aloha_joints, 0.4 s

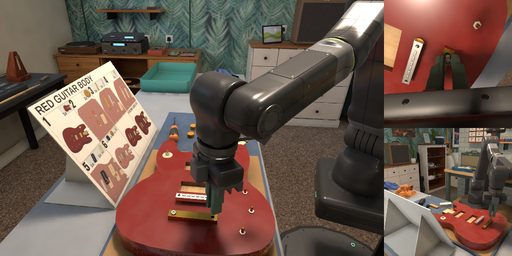R joints -59 40 64 0 77 -166, 411 463 103, 0 -1 -100, -71 71 -1, 10. Torso joints 337. Camera 307 824 471, 34 -82 -47, -92 -39 0
[-1.036, 0.697, 1.108, -0.005, 1.337, -2.890, 0.09, 0.337]

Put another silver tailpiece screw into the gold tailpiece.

[-1.036, 0.704, 1.123, -0.005, 1.315, -2.890, 0.00, 0.337]
